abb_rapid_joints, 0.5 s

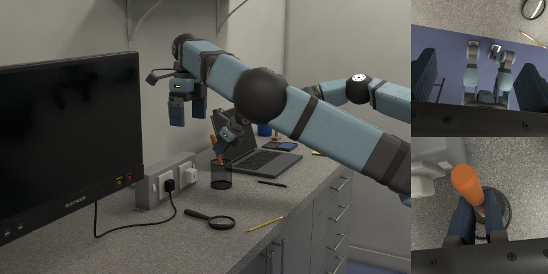R joints 102 26 -120 59 -91 44 -139, 887 -298 144, 60 -1 -80, -3 -100 -1, 15. L joints 120 26 -107 69 -64 97 -139, 701 204 379, 0 0 -100, 0 -100 0, 94. Torso joints 304. Camera 30 1257 648, 49 -83 -25, -86 -51 -1
T_ROB_R: MoveAbsJ [101.9,26.2,-120.3,58.7,-90.6,43.9,-139.2], vmax, fine, tool0;
T_ROB_R: g_MoveTo 14.7;
T_ROB_L: MoveAbsJ [119.6,25.7,-106.8,68.9,-64.2,96.7,-139.2], vmax, fine, tool0;
T_ROB_L: g_MoveTo 94.0;
Set_torso [304.3];

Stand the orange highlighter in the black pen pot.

T_ROB_R: MoveAbsJ [99.6,25.9,-122.9,59.6,-92.7,39.9,-135.7], vmax, fine, tool0;
T_ROB_R: g_MoveTo 29.7;
T_ROB_L: MoveAbsJ [119.6,25.6,-106.7,68.8,-64.2,96.8,-139.2], vmax, fine, tool0;
Set_torso [303.2];
